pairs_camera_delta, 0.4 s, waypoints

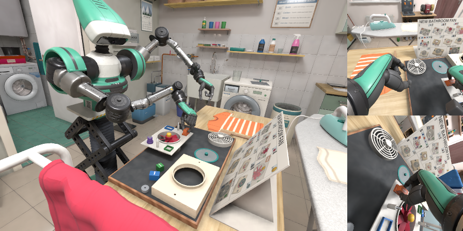R 66 70 876, -21 97 7, 87 22 -43, 6, tips 15 32 124, 15 61 125, 7 45 63, -10 42 56, -22 41 51. L 188 -98 1016, -23 95 -20, -95 -16 28, 18, tips 15 -24 125, 15 -70 126, 7 -43 74, -10 -40 66, -21 -39 60. Base. Camera 498, 5 -92 -38

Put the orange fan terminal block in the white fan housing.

R: position x=+0 y=+4 z=+1 grip=-6 thumb thumb_x=+1 thumb_y=+8 thumb_z=-2 index index_x=+1 index_y=-9 index_z=-2 middle middle_x=+0 middle_y=+0 middle_z=+0 ring ring_x=+0 ring_y=+0 ring_z=+0 little little_x=+0 little_y=+0 little_z=+0 | L: position x=+0 y=+0 z=+0 grip=-1 thumb thumb_x=+1 thumb_y=+0 thumb_z=+0 index index_x=+0 index_y=+0 index_z=+0 middle middle_x=+0 middle_y=+0 middle_z=+0 ring ring_x=+0 ring_y=+0 ring_z=+0 little little_x=+0 little_y=+0 little_z=+0 | base forward=+0 left=+0 turn_left=+0.0
